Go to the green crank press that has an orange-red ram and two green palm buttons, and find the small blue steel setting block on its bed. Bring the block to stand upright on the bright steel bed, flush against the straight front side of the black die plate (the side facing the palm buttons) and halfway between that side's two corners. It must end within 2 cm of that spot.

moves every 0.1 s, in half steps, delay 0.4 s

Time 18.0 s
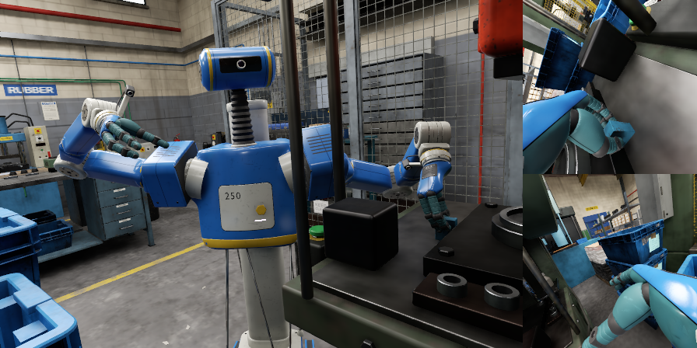C509 R441508413586549483482498402096t515488623i521606624m504606625e351518501 L597567424526594479568497573025t515474625i521434626m504434625e609563518

hold
hold
Lt501500500
hold
L500494503
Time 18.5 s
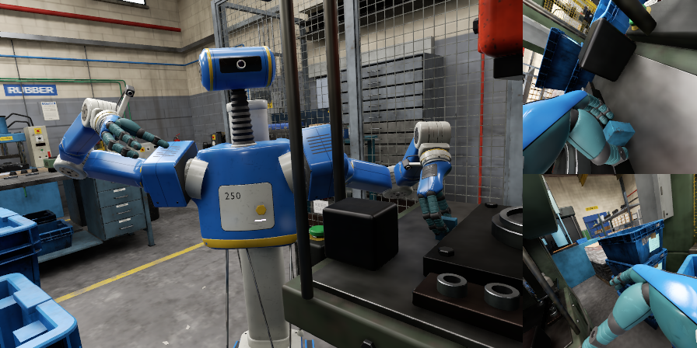C509 R441508413586549483482498402096t515488623i521606624m504606625e351518501 L597567424526594479568497573056t515489624i521418626m504417625e609563518

L499488504
L494480506
L490466507
L488450510
L476436516
L464428521
L457434522
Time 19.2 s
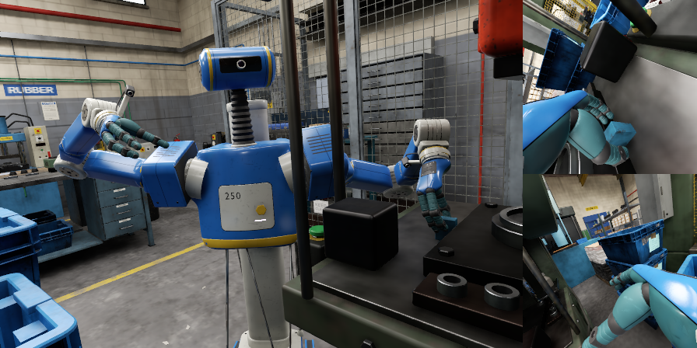C509 R441508413586549483482498402096t515488623i521606624m504606625e351518501 L596564425526594479568497573056t515489624i521418626m504417625e610561517

L454446522
L459462519
L466476515
L480486509
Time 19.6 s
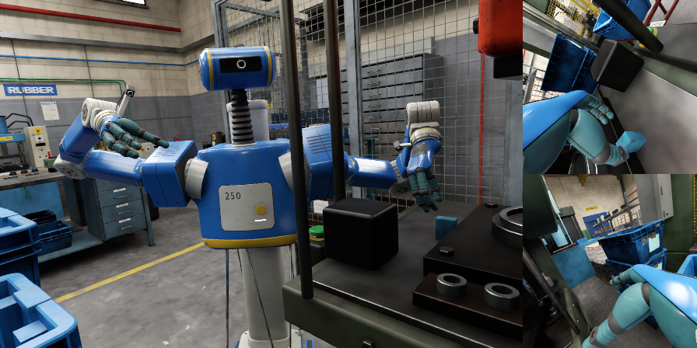C509 R441508413586549483482498402096t515488623i521606624m504606625e351518501 L591553428526594479568497573056t515489624i521418626m504417625e612557514

hold
hold
hold
hold
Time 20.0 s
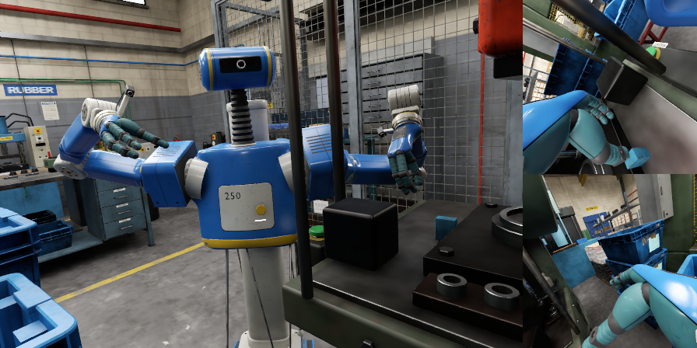C509 R441508413586549483482498402096t515488623i521606624m504606625e351518501 L582544431527594479568497573056t515489624i521418626m504417625e615552511

hold
L501500501
hold
hold
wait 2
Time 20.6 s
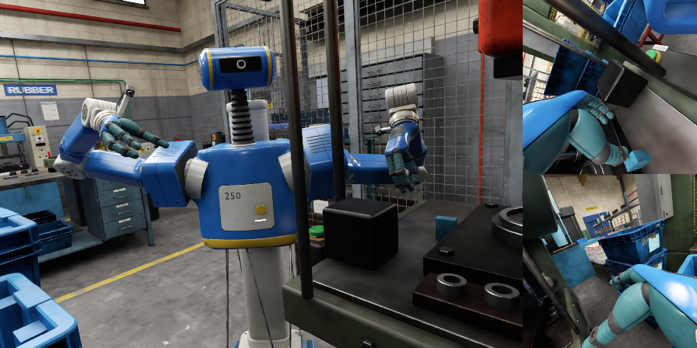C509 R441508413586549483482498402096t515488623i521606624m504606625e351518501 L582543432526594479568497573056t515489624i521418626m504417625e615551510

hold
hold
hold
hold
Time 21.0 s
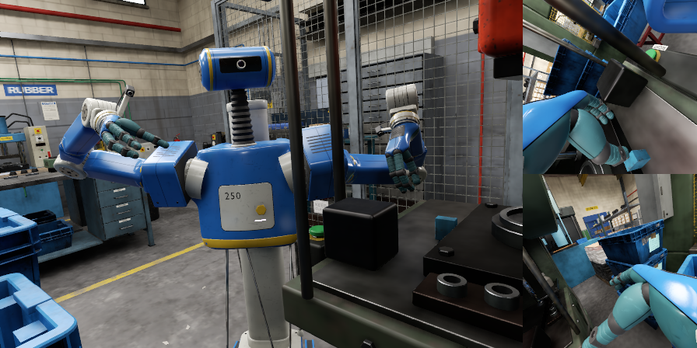C509 R441508413586549483482498402096t515488623i521606624m504606625e351518501 L582544432526594479568497573056t515489624i521418626m504417625e615552510

hold
hold
hold
hold
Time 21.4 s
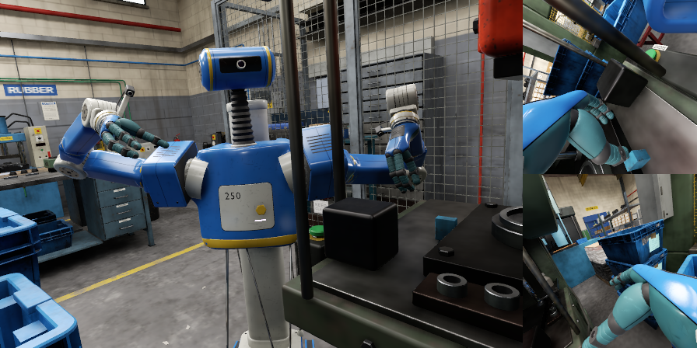C509 R441508413586549483482498402096t515488623i521606624m504606625e351518501 L582544432526594479568497573056t515489624i521418626m504417625e615552510

done
